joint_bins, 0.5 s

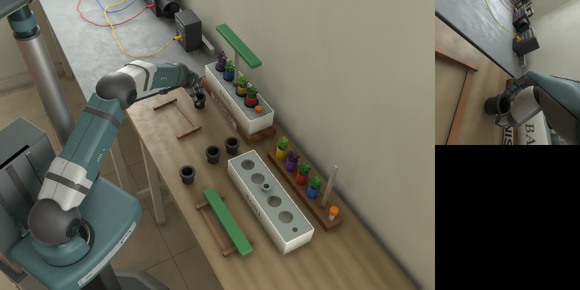R joints -100 59 67 13 -30, -70 731 54, 27 18 -95, -55 83 0, 48, tips 15 14 125, 21 77 126, 4 77 125. Torso joints 666. Base. Camera 661 -203 1154, -37 54 -76, 82 57 0

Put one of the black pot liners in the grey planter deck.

128 128 128 128 128 83 128 134 127 128 123 127 128 125 128 128 128 128 128
